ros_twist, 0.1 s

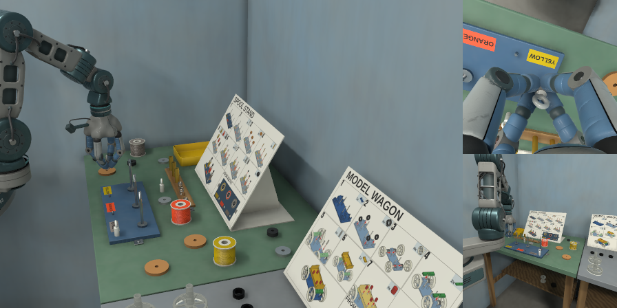R 443 155 910, 1 2 -100, 26 96 2, 8, tips 0 -12 157, 13 0 157, 0 15 157, -14 0 156. Base. Camera 698 -1315 1544, 8 92 -39, 100 -9 0

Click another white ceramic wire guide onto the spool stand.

twist: {linear: {x: 0.010, y: -0.119, z: -0.146}, angular: {x: 0.00, y: 0.00, z: 0.43}}
gripper: {position: 0.000}
thumb: {thumb_x: 0.000, thumb_y: 0.000, thumb_z: 0.000}
index: {index_x: 0.000, index_y: 0.000, index_z: 0.000}
middle: {middle_x: 0.000, middle_y: 0.000, middle_z: 0.000}
ring: {ring_x: 0.000, ring_y: 0.000, ring_z: 0.000}
cmd_vel: {linear: {x: 0.000, y: 0.000}, angular: {z: 0.00}}
